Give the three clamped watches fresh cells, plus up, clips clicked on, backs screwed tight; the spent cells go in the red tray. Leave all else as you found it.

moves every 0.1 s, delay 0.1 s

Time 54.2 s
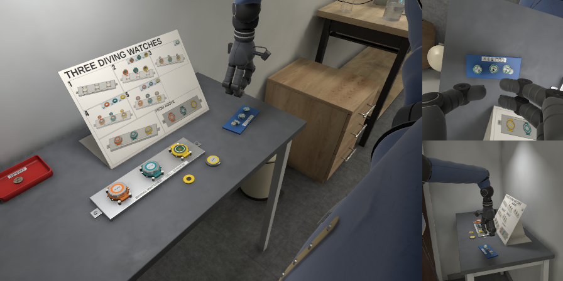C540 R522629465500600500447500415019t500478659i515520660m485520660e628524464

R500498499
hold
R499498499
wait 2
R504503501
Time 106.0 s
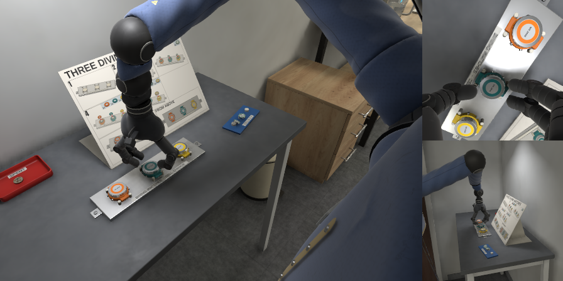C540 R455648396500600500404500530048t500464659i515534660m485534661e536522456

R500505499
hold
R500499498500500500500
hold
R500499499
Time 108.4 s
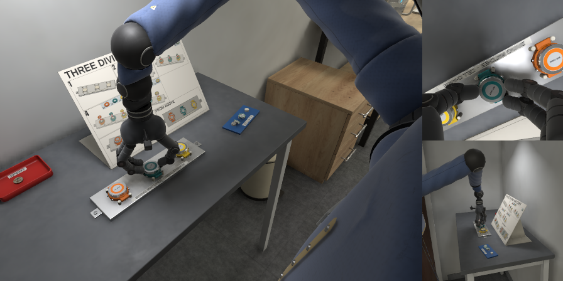C540 R456649396501600500410501456037t500468659i515527660m485527661e535518454

R499499499500451500500e501490496
R499499499500451500500
R499499499500450500500e500490495
R499499499500451501500
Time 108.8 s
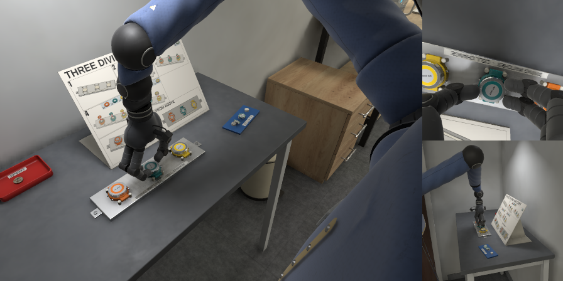C540 R456649396501600500462500407037t500468659i515527660m485527661e535514451

R499499499500452501500e500491495
R499499499500452500500
R498499499500452500500e498491494
R498499498500452500500
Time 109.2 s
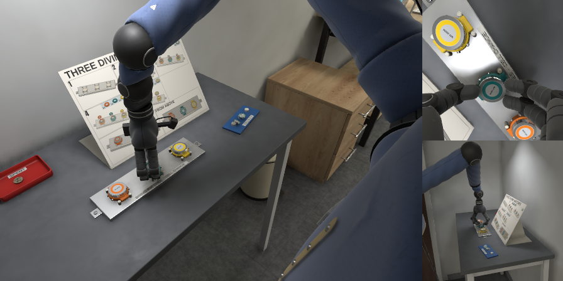C540 R456649396500600500531500405037t500468659i515527660m485528661e535509449

R499499498500451500500e499491493
R499499498500450500500
R499500498500449500500e498490493
R499500498500449501500
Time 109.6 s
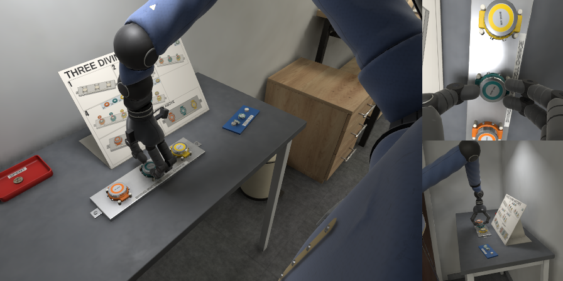C540 R456649396500600500587500450037t500469659i515528660m485528661e534505446

R499500497501449501500e498490492
R499500497501449500500
R499500497500450500500e497490491
R499500497500449500500
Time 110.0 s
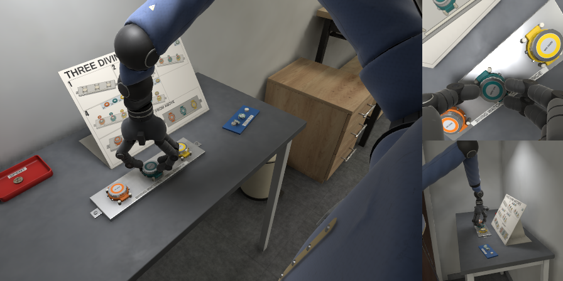C540 R455649396500600500597500523037t500469659i515528660m485528660e533500442

R500500498500451500500
R500500498500462500500e500502502
R500500498500476501500e503512510
R500500498500488501500
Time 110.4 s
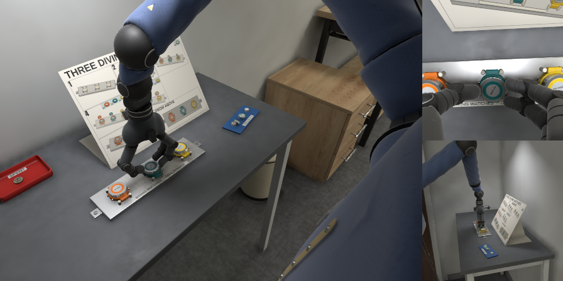C540 R455649396500600500570500571037t500469659i515528660m485529660e533499441

hold
hold
Rt500508497i500492498m500492498
Rt500503499i500497499m500497499
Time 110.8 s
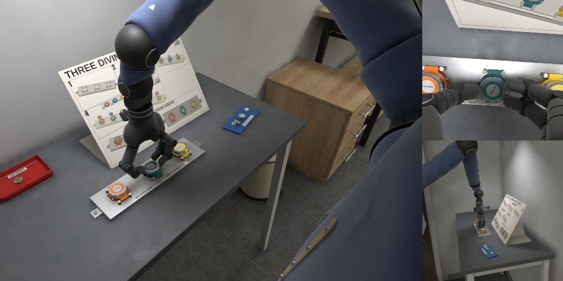C540 R455649396500600500568500573037t500469659i515528660m485529660e533500442

Rt500499500i500501500m500501500
Rt500497500i500502500m500502500
Rt500496500i500503500m500503500
Rt500497500i500503500
Rm500502500
hold
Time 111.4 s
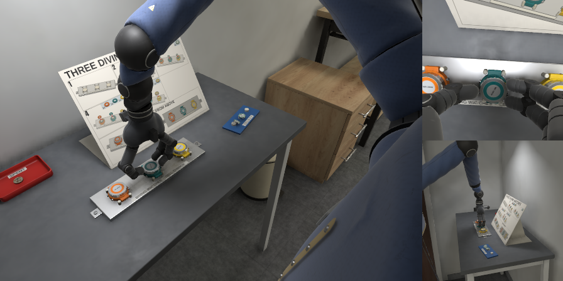C540 R455649396499600500568501573043t500466659i515531660m485531661e533500442

R500498499500502500500t500501500
R500499499500512500500
R500499498500525500500
R500499498500537500500
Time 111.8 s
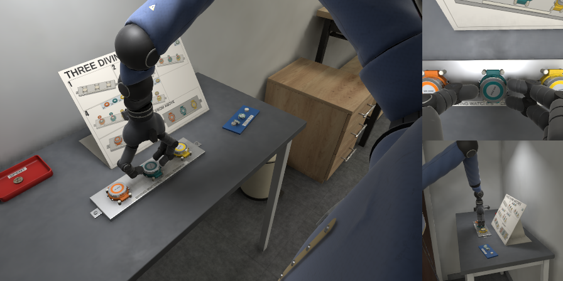C540 R455650396499600500580501559043t500466659i515532660m485532661e534502443

R500498499500545500500
R500499499500548499500e500512509
R500499498500549499500
R500499498500549500500e500511507
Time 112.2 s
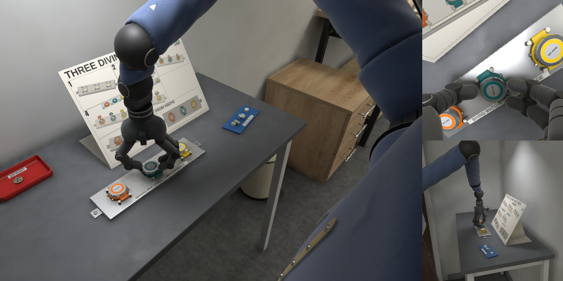C540 R455649396500600500600500495043t500467659i515532660m485532661e534506447

R500500498500549500500
R500499499500550500500
R500499499500549500500e501512507
R500499499500548500500
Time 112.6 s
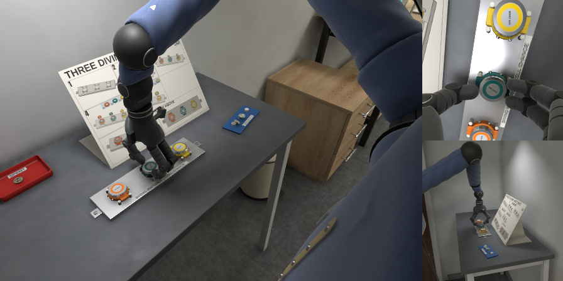C540 R455649396500600500571500429043t500467659i515532660m485532661e535511450

R500499498500548500500
R500499499500548500500e500512506
R500499499500548499500
R500498498500548499500e500511506
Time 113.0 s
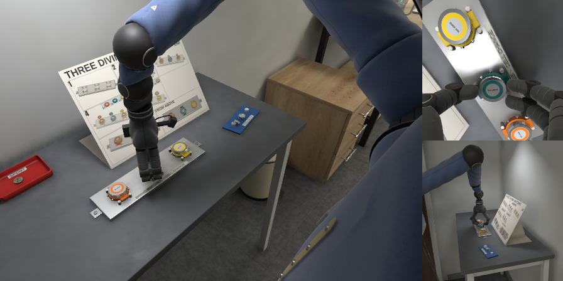C540 R455649396500600500498500400043t500467659i515532660m485532661e535515452

R500499498500548500500
R500499499500547500500e502511506
R500499499500548500500
R500499499500548500500e501511506
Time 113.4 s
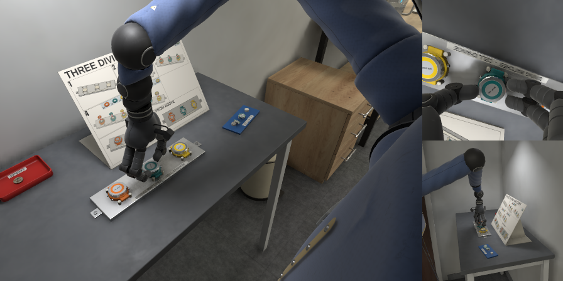C540 R455649396500600500440500420043t500467659i515532660m485532661e536520455

R500499499500547500500
R500499498500547500500e501511505
R501500498500548500500
R500498498500548500500e501511505
